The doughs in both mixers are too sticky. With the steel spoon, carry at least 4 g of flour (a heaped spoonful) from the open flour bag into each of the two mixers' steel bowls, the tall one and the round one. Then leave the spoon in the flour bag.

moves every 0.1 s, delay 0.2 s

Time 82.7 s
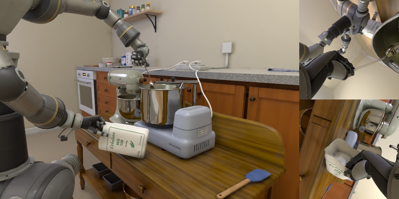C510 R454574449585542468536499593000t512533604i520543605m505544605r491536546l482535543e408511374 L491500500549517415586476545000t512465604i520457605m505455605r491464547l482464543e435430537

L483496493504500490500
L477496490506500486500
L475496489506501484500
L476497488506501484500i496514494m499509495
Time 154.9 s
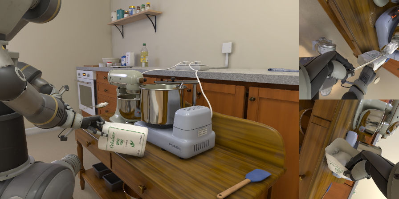C510 R454574449585542468536499593000t513533604i520543605m506544605r491536547l482535543e408511375 L411554479579499438487402484000t513466604i520457606m505457605r491464547l482464543e317478487

L527485515500481500500e504501511
L527489515500482499500e505511492
Rt506518492 L527491515500483498500e506523461
L528492517500483499500e514533438
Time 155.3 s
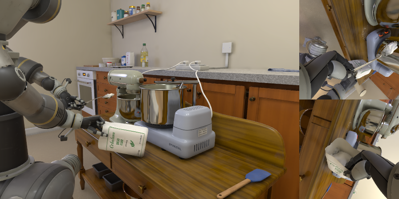C510 R454574449585542468536499593000t513533604i520543605m506544605r491536547l482535543e408511374 L423546486593499462492402481000t513466604i520457606m505457605r491464547l482464543e317478488

L529494519500482500500e525537431
L529497521499483501500i496514493e530534442
L526499523499485501500e534530462
L521504527499490501500e530525487
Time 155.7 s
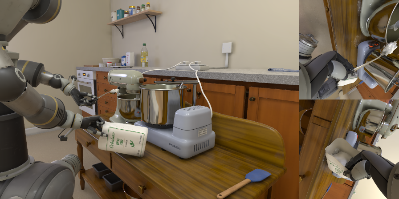C510 R454574449585542468536499593000t514533604i520543605m506544605r491536547l482535543e408511374 L435543494599498488495402480000t513466604i520457606m505457605r491464547l482464543e326493462

L516508528
L513510529499499501500i495512494m499507496
L511510527497500501500
L509503521494500503500
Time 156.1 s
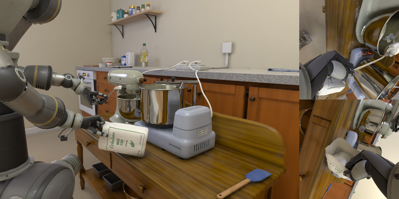C510 R454574449585542468536499593000t514533604i520543605m506544605r491536547l482535543e408511374 L444545506600499499499402481000t513466604i522458605m505456605r491464547l482464543e336501464

L506496514490500505500t502478490i495513494m500505497
L503489508487500506500
L502484504484500506500
L502482503483500507500i494510495m500507496
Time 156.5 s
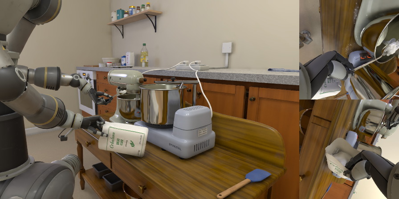C510 R454574449585542468536499593000t514533604i520543605m506544605r491536547l482535543e408511374 L447546514600504499504400493000t513466604i522458605m505456605r491464547l482464543e340504472

L502482505483500507500
L503482507482500507500
L504483508482500507500i495514493
L504484509483500507500
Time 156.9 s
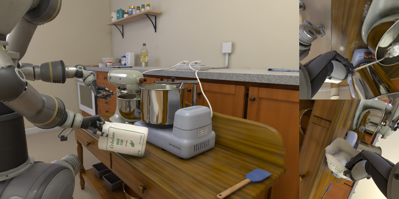C510 R454574449585542468536499593000t514533604i520543605m506544605r491536547l482535543e408511374 L448539516599514497514403518000t513465604i521456606m505456605r491464547l482464543e342504482

L504484510483500507500i495516492m499507497
L505484511483500507500e511494536
L506485513482500507500
L505487514482500507500i495514493
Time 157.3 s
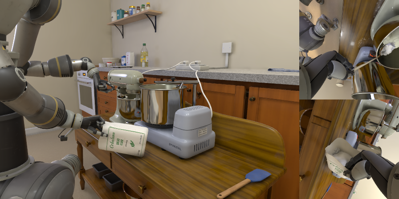C510 R454574449585542468536499593000t514533604i520543605m506544605r491536547l482535543e408511374 L450532520597523492524413543000t513465604i521456606m505456605r491464547l482464543e346503496

L506488514483500507500
L506489515483501507500
L507490516483501507500t503479490i496516492
L507491517483500507500
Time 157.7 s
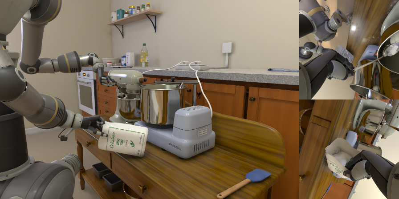C510 R454574449585542468536499593000t514533604i520543605m506544605r491536547l482535543e408511374 L452526526594531485533431564000t512465604i519456605m505456605r491464547l482464543e354501509

L508492518483500507500
L507495518483500506500
L507497517485500506500
L505498512489500505500
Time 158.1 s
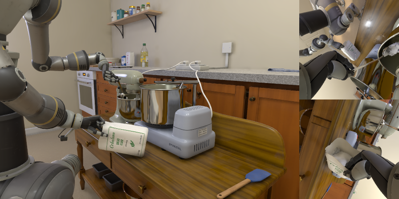C510 R454574449585542468536499593000t514533604i520543605m506544605r491536547l482535543e408511374 L455523533590535476540453579000t512465604i520457605m505456605r491464547l482464543e363498519

L504500507493499503500
L502501504
hold
L500501500
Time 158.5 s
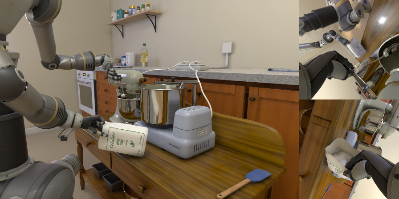C510 R454574449585542468536499593000t514533604i520543605m506544605r491536547l482535543e408511374 L457522538588537471541468585000t512465604i520457605m505456605r491464547l482464543e368497522

hold
hold
hold
hold
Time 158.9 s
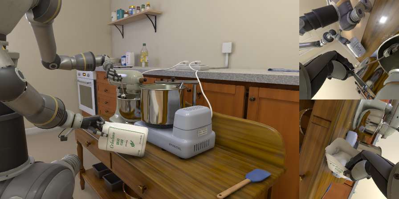C510 R454574449585542468536499593000t514533604i520543605m506544605r491536546l482535543e408511374 L457523538588537471541468585000t512465604i520457605m505456605r491464547l482464543e368497522

L498499495503500499500e497504495
L496497489507500497500
L493496482511500495500
L491495478515501494500
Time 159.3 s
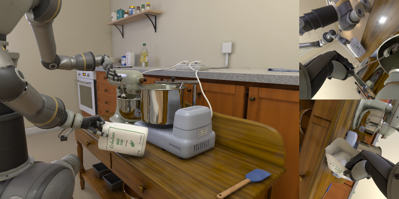C510 R454574449585542468536499593000t514533604i520543605m506544605r491536546l482535543e408511374 L456522536589537472541465584000t512465604i520457605m505456605r491464547l482464543e366498520

L490496476517501493500
L490497476517500493500
L491498477517500493500
L491500477517500493500
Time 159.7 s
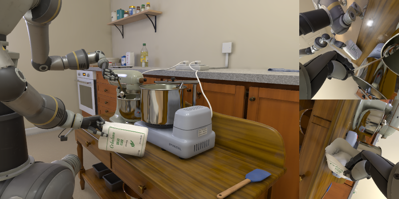C510 R454574449585542468536499593000t514533604i520543605m506544605r491536546l482535543e408511374 L452521527592534479537443573000t512465604i520457605m505456605r491464547l482464543e354500512

L489504474517500493500
L487508469517500493500e470498467
L485513463517500493500e462486472
L483517458517501493500e456475479
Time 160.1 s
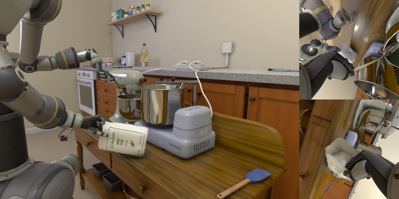C510 R454574449585542468536499593000t514533604i520543605m506544605r491536546l482535543e408512374 L448521517595528488530423556000t512465604i520457605m505456605r491464547l482464543e343500499

L479518459515503493500e460469487
L477517463512505493500e466466496
L474516471508510494500e472462512
L471515478505515495500e480462521
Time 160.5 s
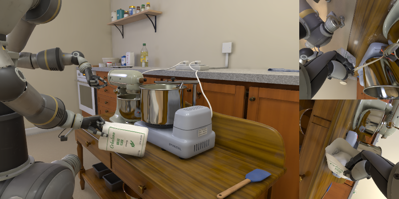C510 R454574448585542468536499593000t514533604i520543605m506544605r491536547l482535543e408511374 L440528499597520491522409536000t512465604i520457605m505456605r491464547l482464543e326488493

L470515483503517496500i496515493m500508496e486468518
L470515484502518496500e490474514
L471514486503518496500
L472514488503518495500
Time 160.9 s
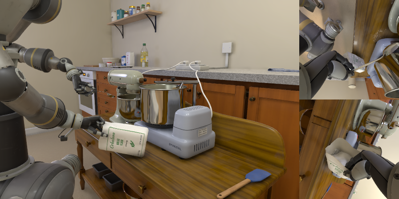C510 R454574449585542468536499593000t514533604i520543605m506544605r491536547l482535543e408512374 L428534489595515471522405524000t512465604i520456605m505456605r491464547l482464543e319473500

L474515488502519495500m498508495
L475517488503519496500
L476519489503519496500
L477522490503519496500m501505498
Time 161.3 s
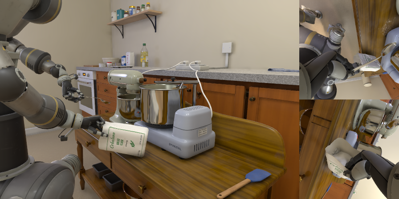C510 R454574448585542468536499593000t514533604i520543605m506544605r491536547l482535543e408512374 L415541483584510447521403515000t513465604i520456606m504456605r491464547l482464543e319468506

L479524491503519495500m502504499
L480525491502518495500
L481525492502518496500m500507496
L483525493503519496500m499509495
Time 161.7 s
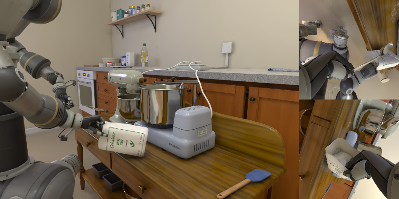C510 R454574449585542468536499593000t514533604i520543605m506544605r491536547l482535543e408512374 L405550478567508426517402506000t513465604i519456606m505456605r491464547l482464543e321471506

L485525493503519496500
L486525493503518496500
L489524493503517496500m499507496
L492524491502516496500
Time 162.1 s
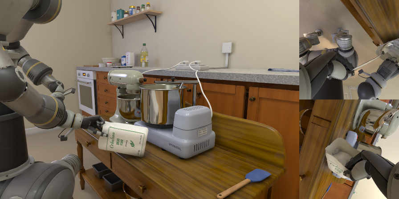C510 R454574449585542468536499593000t514533604i520543605m506544605r491536547l482535543e408512374 L397561474545507411512401498000t513465604i520456606m505457605r491464547l482464543e326477509

L500525487502512497500
Rt505518492m498494498 L508525483501507498500m501505497
L515522483501503499500
L519517486
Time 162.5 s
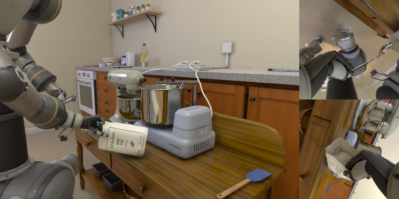C510 R454574449585542468536499593000t514533604i520543605m506544605r491536547l482535543e408512374 L394572469526508404506400494000t513465604i519456606m503457605r491464547l482464543e333486509

L518510492
L513504496500500501500t502479490m499507496
L506501498
hold
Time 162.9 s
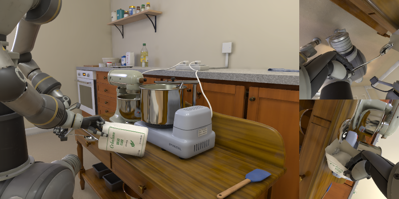C510 R454574449585542468536499593000t513533604i520544605m505544605r491536547l482535543e408512374 L401578464525508403505400493000t513465604i519456606m505456605r491464547l482464543e339492508

L500500500m500506497
hold
L501500500
L504499500500499501500
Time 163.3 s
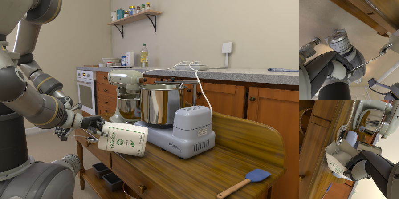C510 R454574449585542468536499593000t513533604i520544605m505544605r491536547l482535543e408512374 L402578464525508403506400493000t513465604i519456606m504456604r491464547l482464543e339492508

L509497500501499502500
L516495499502499504500
L523494498502499506500
L525495498502499507500
